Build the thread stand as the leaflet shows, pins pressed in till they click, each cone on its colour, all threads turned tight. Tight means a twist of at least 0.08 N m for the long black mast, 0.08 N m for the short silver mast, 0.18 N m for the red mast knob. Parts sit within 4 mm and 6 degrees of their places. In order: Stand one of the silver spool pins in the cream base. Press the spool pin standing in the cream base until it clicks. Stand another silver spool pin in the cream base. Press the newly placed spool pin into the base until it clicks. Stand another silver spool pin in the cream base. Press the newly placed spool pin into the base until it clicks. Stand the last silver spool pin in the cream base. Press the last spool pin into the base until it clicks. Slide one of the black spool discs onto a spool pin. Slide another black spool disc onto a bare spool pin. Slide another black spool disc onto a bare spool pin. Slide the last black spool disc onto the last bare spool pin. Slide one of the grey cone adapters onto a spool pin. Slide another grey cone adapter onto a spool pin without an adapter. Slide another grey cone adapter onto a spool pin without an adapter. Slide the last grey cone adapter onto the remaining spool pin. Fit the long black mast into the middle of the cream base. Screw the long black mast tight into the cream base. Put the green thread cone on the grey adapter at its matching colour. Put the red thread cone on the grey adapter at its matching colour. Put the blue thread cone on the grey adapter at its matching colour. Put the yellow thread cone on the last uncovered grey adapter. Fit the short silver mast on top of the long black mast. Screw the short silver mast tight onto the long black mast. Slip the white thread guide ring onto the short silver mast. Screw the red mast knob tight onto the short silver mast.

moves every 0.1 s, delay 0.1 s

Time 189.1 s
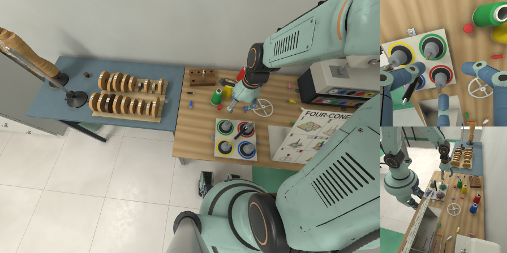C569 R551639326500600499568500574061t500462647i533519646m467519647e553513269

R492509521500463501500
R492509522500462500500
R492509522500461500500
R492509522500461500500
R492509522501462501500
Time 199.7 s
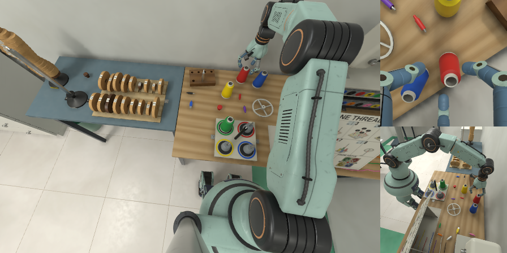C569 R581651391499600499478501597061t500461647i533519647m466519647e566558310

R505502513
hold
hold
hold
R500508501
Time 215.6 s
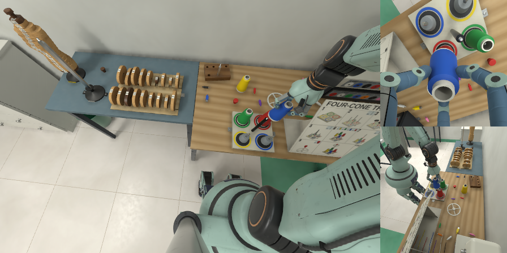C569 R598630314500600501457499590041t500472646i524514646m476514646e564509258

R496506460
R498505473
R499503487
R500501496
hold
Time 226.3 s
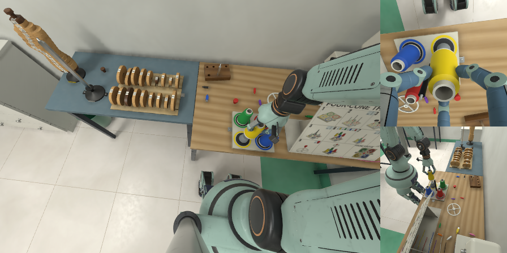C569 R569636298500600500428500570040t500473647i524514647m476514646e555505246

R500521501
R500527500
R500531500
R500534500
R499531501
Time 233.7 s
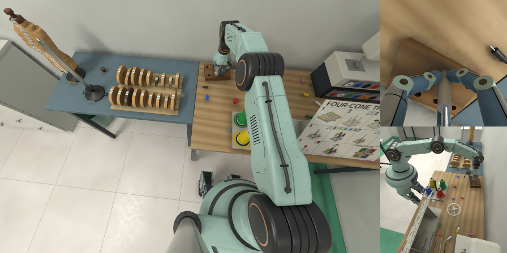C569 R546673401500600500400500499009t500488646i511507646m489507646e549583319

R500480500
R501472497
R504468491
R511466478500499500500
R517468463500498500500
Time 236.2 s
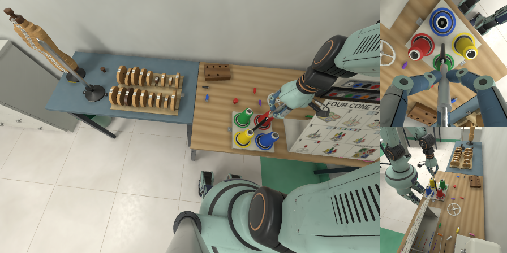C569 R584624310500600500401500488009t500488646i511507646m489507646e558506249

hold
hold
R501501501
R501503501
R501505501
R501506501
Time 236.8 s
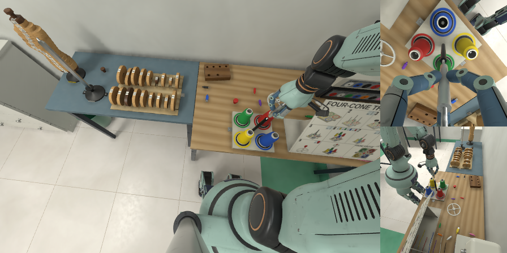C569 R584625310500600500401500488009t500488646i511507646m489507646e558506250

R500505501
R500505500
R500506500
R500506500
R500505500
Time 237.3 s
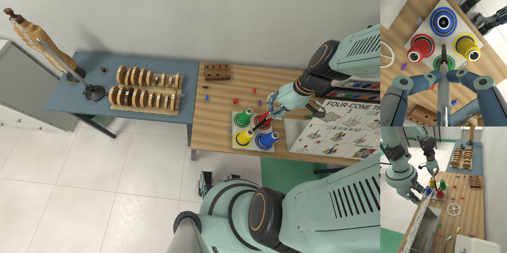C569 R585628311500600500401500488009t500488646i511507646m489507646e559507253

R500505500
R500506500
R500506500
R500505500
R500505500
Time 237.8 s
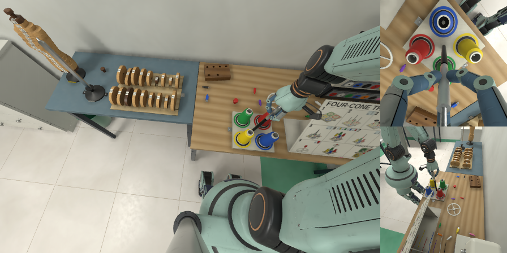C569 R585631311500600500401500488009t500488646i511507646m489507646e560507255

R500500500
hold
hold
hold
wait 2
R501500501501523500500
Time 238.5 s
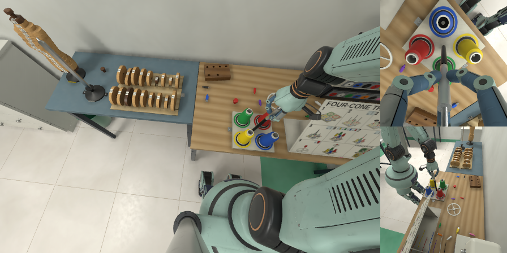C569 R585632310500600500401500488009t500488646i512507646m489506646e560507255

R501500501501546500500
R500500500500556500500m514490491
R500500500500557500500
R500500501500557500500
R500500500500557500500
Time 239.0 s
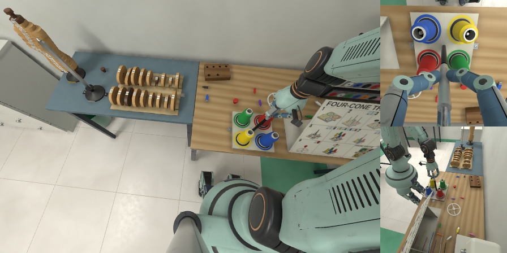C569 R585632310500600500426500567009t500488646i512506646m489507646e560507254

R500500500500557500500
R500500500500556500500
R500500500500556500500i484493491
R500500500500557500500
R499501500500557500500
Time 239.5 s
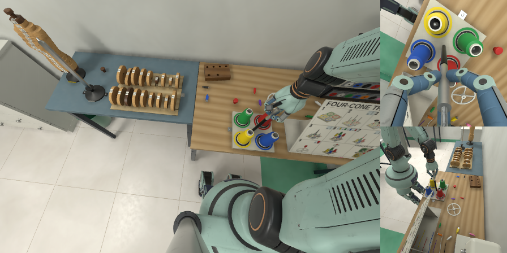C569 R585632310500600500522500597009t500488646i512506646m489507646e560507254

R499501501500556500500
R500500501500557500500
R500500501501557500500
R499501501501556500500
R499500501500557500500
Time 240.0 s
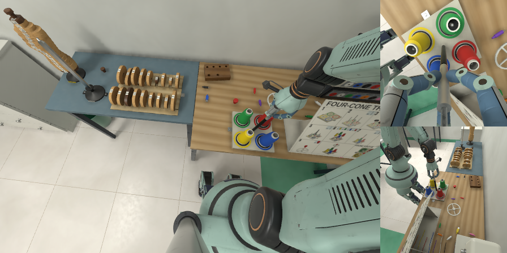C569 R584632311500600501598500519009t500488646i511506646m489507646e560507254

R499500501500557501500
R500501501500557500500
R500501501500557500500
R499500501500557500500
R500500501500558500500
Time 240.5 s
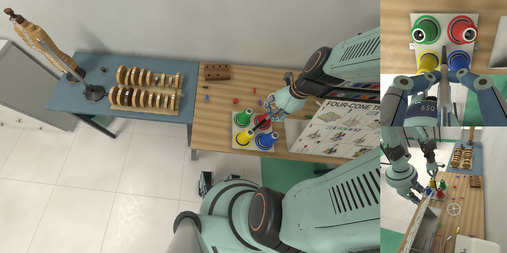C569 R584632311500600500573500431009t500488646i511507646m489507646e560507255

R500501502500557500500
R500501502500557500500
R500500501500552500500
R500500501500533500500
R500501501500513500500
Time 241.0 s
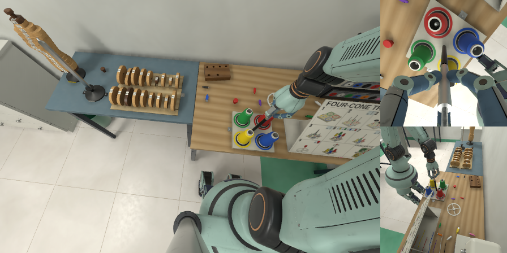C569 R584632311500600500482500402009t500489646i511507646m489507646e560507255

hold
hold
R500500500500500500500
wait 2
Rm514489491
Rt500510495i486493493m512490493
Rt500504498i494497497m505496497
Rt500499500i501500500m500501500
Rt500497500i502501500m498502500
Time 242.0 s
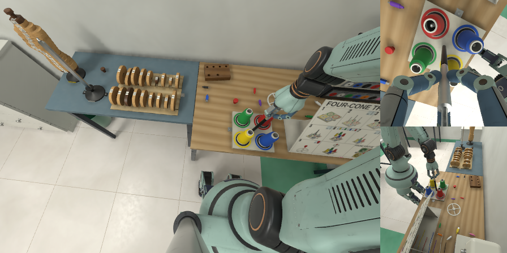C569 R584632311500600500477500403010t500488646i512507646m488507646e560507255

Rt500497500i503502500m497502500
hold
Rm499500500
Rt500498500
R500500500500498500500t500498500m499500500
R500500501500479500500
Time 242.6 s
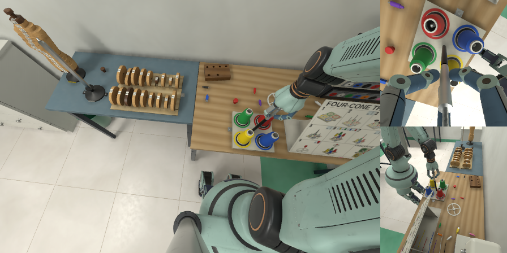C569 R584632311500600500477500403018t500484646i515509646m486509646e560507255

R500500501500456500500t500499500
R500501500500443500500
R500501499500440500500
R500500499500440500500
R500499500500439500500
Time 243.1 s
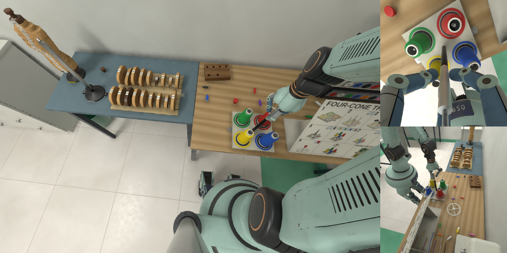C569 R584632311500600500551500414019t500483646i515509646m485509646e560508255

R500500500500439500500
R500500500500439500500
R500500500500440500500
R500500500500440501500
R500500500500439501500
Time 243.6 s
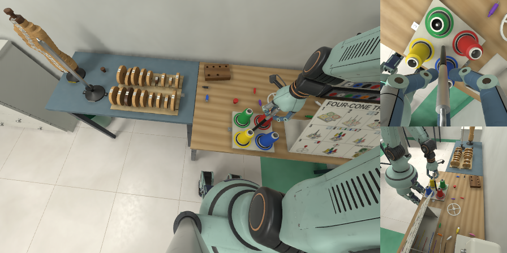C569 R584632311500600500600500508019t500483646i515509646m485509646e560507255

R500500500500439500500
R500500500500439500500
R500500500500439500500
R500500500500441500500
R500500500501439500500
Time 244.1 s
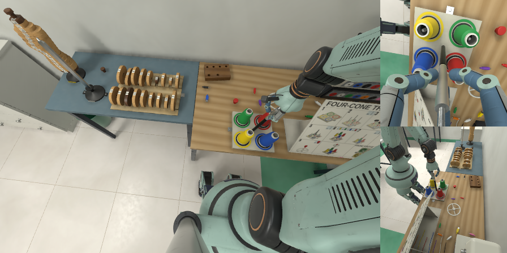C569 R584632311500600500535500594019t500483646i515509646m485509646e560507255

R500500500500440500500
R500500500500440500500
R500500500500439500500
R500500500500441500500
R500500500500440500500
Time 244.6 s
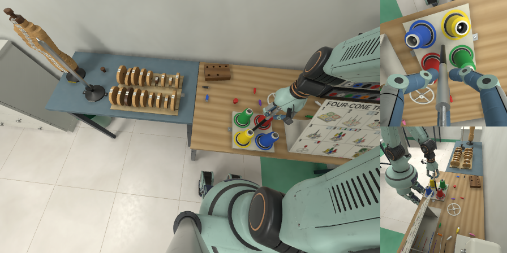C569 R584632311500600500430500572019t500483646i515509646m485509646e560507255

R500500500500439500500
R500500500501439500500
R500500500501439500500
R500500500500440500500
R500500500500442499500t500503500i498498500m502498500
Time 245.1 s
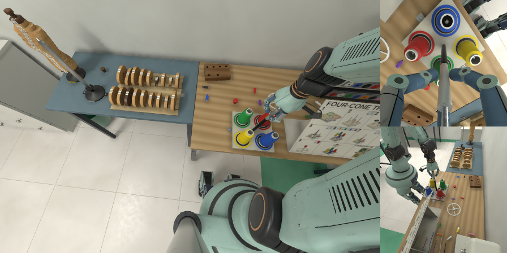C569 R584632311499600501405500468019t500483646i515509646m485509646e560507255

R500500500500460500500t500504500i497498500m503497500
R500500500500483500500t500504500i497498500m503498500
Rt500504500i496498500m504498500
Rt500504500i501500500m504498500
Rt500501499i498499499m501499499
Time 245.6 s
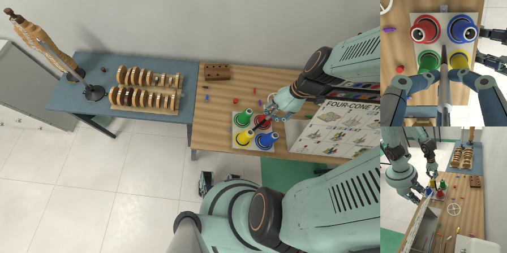C569 R584632311500600500439500421012t500487647i514508647m488507647e560507255

Rt500506497i491494495m508495495
Rt500510495i485491492m513493492
Rt500510495
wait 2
R500500500500525500500
R500500500500550500500
R500500500500559500500i486492492m512493493
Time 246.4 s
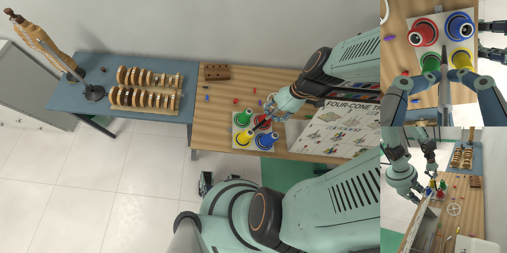C569 R584632311500600500421500439010t500488646i512507646m489507646e560508255

R500500500500560500500t500511494i484491490m514492491
R500500500500560500500t500512493i482490489m516491490
R499500500500561500500t500513492i481490488m516490489
R499500500500560500500t500513493
R499500500500560500500m515491490
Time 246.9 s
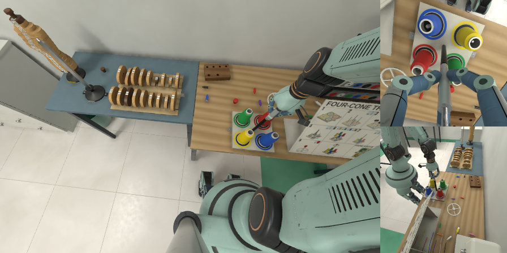C569 R584632311500600500410500544009t500488646i513506646m490506645e560507255

R499500500500560501500
R499500501500560501500
R499500501500561500500
R499500501500561500500
R499500501500560500500i482492489
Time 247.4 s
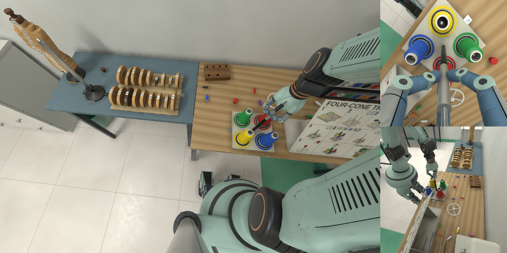C569 R584632311500600500502500600009t500488646i512506646m489505645e560507255

R499500501500560500500
R499500502500561500500
R500500502500561500500
R500500502500560500500
R500500502501560500500
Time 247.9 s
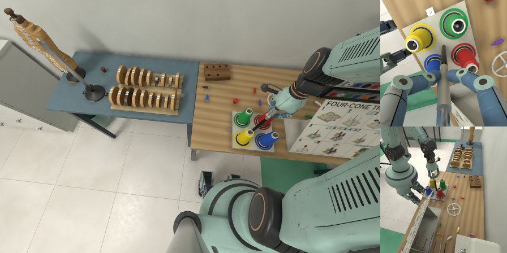C569 R584632310500600500591500542009t500488646i512506646m489505645e560508255

R500500502501560500500
R500500502500561500500
R500500502500561500500
R501500501500560500500
R501500501500560500500
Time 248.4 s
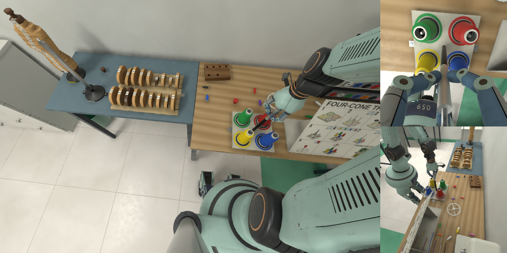C569 R584632310500600500577500436009t500488646i511507646m489506646e560508255

R500500501500560500500
R500500501500560500500
R501500501500557500500
R501500500500535500500
R500500500500513500500
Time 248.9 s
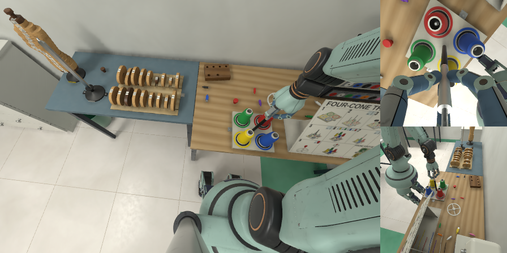C569 R584632311499600500483500402009t500489646i512507646m489506646e560508255

Rt500511494i485491491m514492492
Rt500509496i488493494m511494494
Rt500507496i491495495m509495495
Rt500502499i496498499m503498499
Rt500499500i501500500m499500500
Rt500497500i502501500m497501500
Ri502501499
hold
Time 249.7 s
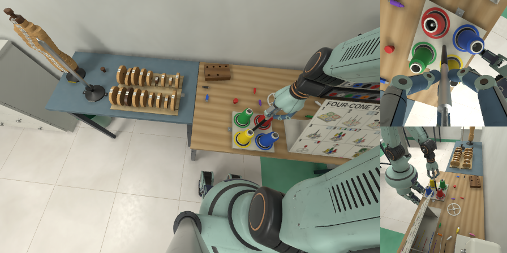C569 R584632311500600500478500402013t500486646i514508647m487507646e560508255

R500500500500496500500
R500500500500475500500t500498500m499501500
R500500500500453499500i500500501
R500500500500442499500t500498501i501500501
R500500500500439500500m499501501
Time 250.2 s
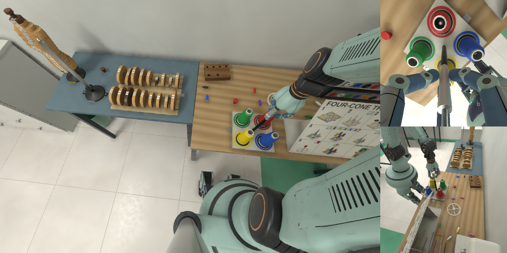C569 R584632311500600500513500401017t500484646i515509646m486508646e560508255

R500500500500440501500
R501500500500440500500
R501500500500441500500
R500500500500440500500
R500500500500439500500
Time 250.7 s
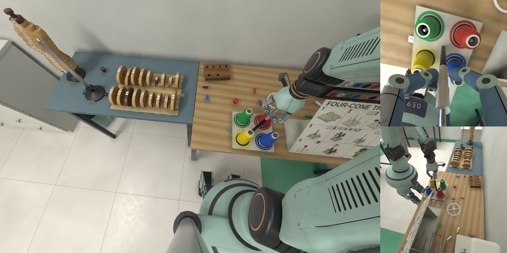C569 R585632311500600500595500469019t500483647i515509647m484509647e560508255

R500500500500439500500
R500500500500439500500
R500500500500440500500
R500500500500441500500
R500500500500440500500
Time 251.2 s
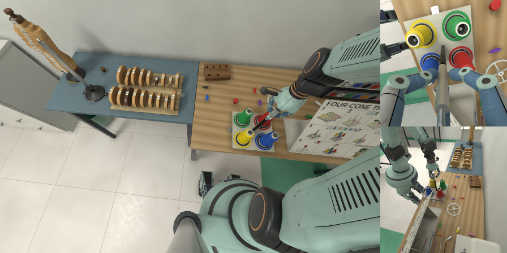C569 R585632311500600500569500573019t500483647i515509647m484509647e560508255

R500500500500440500500
R500500500500439500500
R500500500500439500500
R500500500500439500500
R500500500500440500500
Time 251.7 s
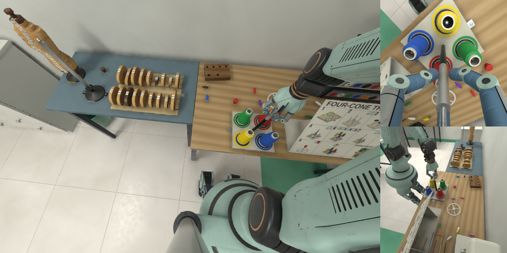C569 R585632311500600501464499593019t500483647i515509647m484509647e560507255

R500500500500439500500
R500500500500439500500
R500500500500440500500
R500500500500439499500
R500500500500440499500
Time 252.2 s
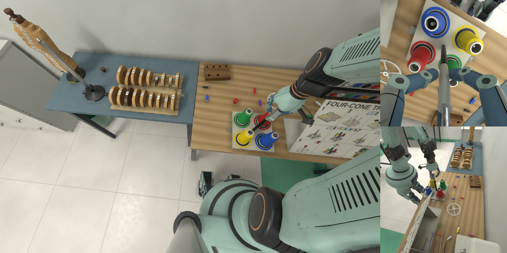C569 R585632311499600500400499508019t500483647i515509647m484509647e560508255

R499500500500440500500
R500500500500444500500t500506500i496498500m505497500
R500500500500464500500
R500500500500487500500t500506500i496498500m505497500
Rt500502499i499500499m502499499
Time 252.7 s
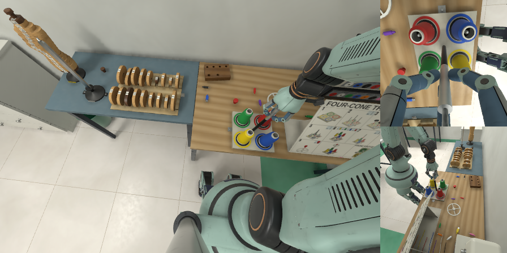C569 R584632311500600500437500422013t500487647i514508647m487507647e560508255

Rt500506496i492495495m508496495
R500500500t500512493i485491491m515492490
Rt500515492i481488488m520489487
Ri481489488m519489488
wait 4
R500498500
hold
hold
R500498500500525500500
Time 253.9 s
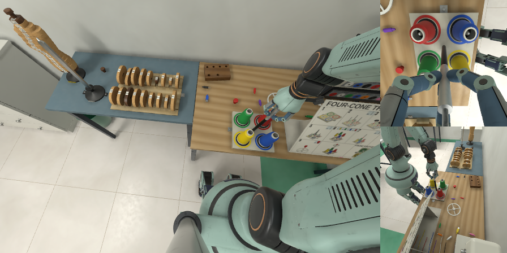C569 R584632311500600500439500421009t500489646i512507646m489506646e560508255

R500498500500550500500
R500498500500560500500
R500498500500561500500
R500498500500561500500
R500498500500560500500
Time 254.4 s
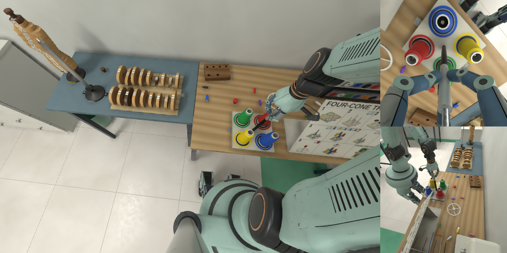C569 R584633311500600500401500512009t500488646i512506646m489506646e560508255

R499498500500561500500
R499498500500560500500
R499499501500560500500t500515492m518491489
R499499501500560500500
R500498501500561500500
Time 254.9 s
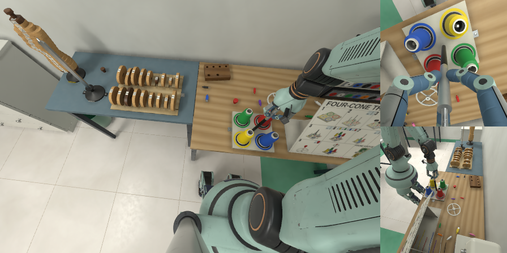C569 R584633310500600500468500595009t500488646i512506646m489506646e560508255

R500498501500560500500
R499499501500561500500
R499499501501561500500
R500498502501559500500
R500499502500561500500
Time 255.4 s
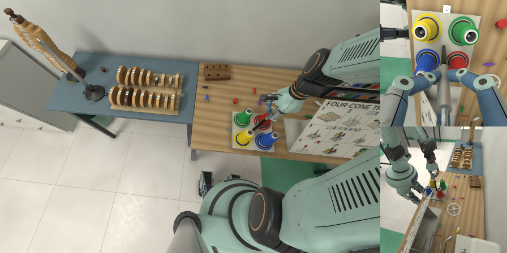C569 R584633310500600500564500577009t500488646i512506646m489506646e560508255

R500499502500560500500
R500498502500560500500
R501499501501561500500
R501499501501560500500
R501499501500561500500
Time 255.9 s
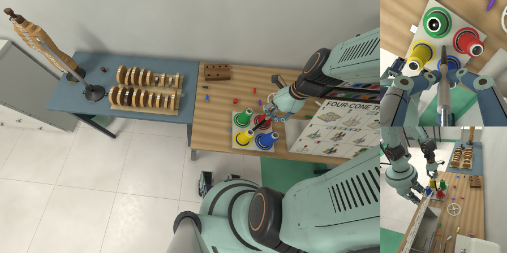C569 R584633310500600500597500476009t500488646i512506646m489506647e560508255

R501499501500560500500
R501499501500560500500
R501499501500561500500i483490489m519491488
R501499501500560500500
R500499500500556500500
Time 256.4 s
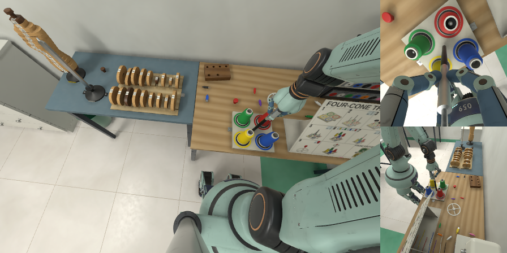C569 R584633311500600500509500400009t500489646i512507646m489506647e560508255

R500499500500535500500
hold
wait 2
Rt500507496i490495495m510494494
Rt500501500i499500500m501500500
Rt500498500i502501500m498501500
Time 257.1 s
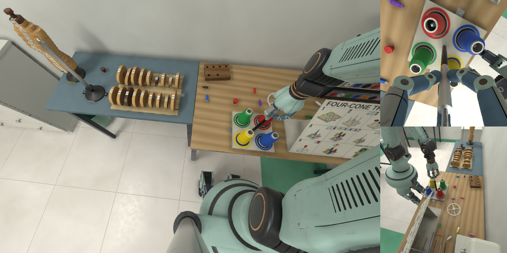C569 R584633311500600501478500402010t500488646i512507646m489507647e560508255

Rt500496500i503502500m497502500
Ri503501499
hold
Rt500498500i500499500m498501500
Rt500498500i500500501
R500500500500487500500
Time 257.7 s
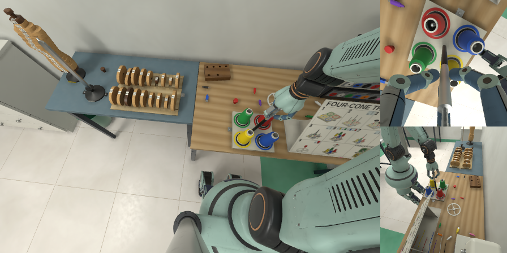C569 R584632311500600501478500402018t500484646i516508646m486509647e560508255

R500500500500463500500
R501500500500446500500
R501500500500441500500
R500500500500439500500
R500500500501439500500
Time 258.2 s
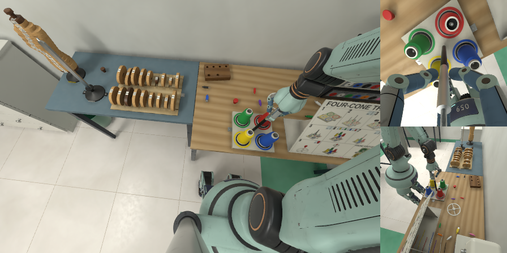C569 R585632311500600500555500416020t500482646i516508647m485509647e560508255

R500500500501440500500
R500499500500440500500
R500500500500439500500
R500500500500439500500
R500500500500440500500
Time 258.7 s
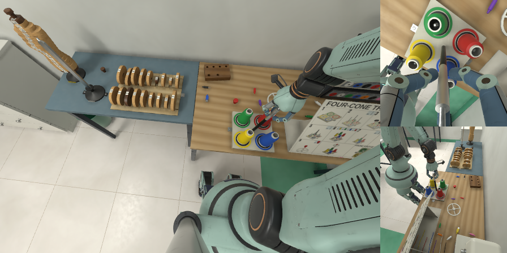C569 R585632311500600500600500502020t500482646i516508647m485509647e560508255

R500500500500439500500
R500500500500440500500
R500500500500440500500
R500500500500440500500
R500500500500440500500
